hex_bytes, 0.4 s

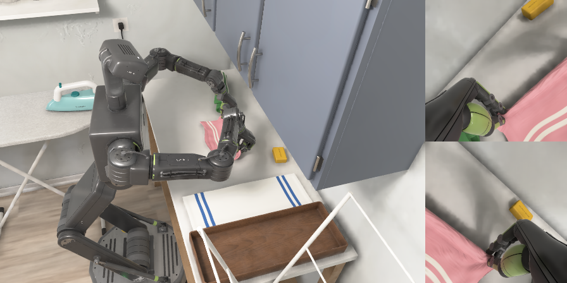R 166 1173 1209, -20 98 -8, 93 22 31, 1, tips 14 36 125, 25 50 126, 6 53 126, -11 43 56, -22 42 51. L 103 1174 1436, -22 98 -3, -97 -22 -13, 0, tips 15 -37 125, 25 -49 125, 6 -52 125, -10 -43 56, -22 -42 51. Base. Camera 1228, 2 68 73, 100 -4 0

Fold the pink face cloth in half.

7E094C8C1800800800FFF8008008008008008008008008008008008008008008007DC6A28C2800800800FFF800800800800800800800800800800800800800800800800800800
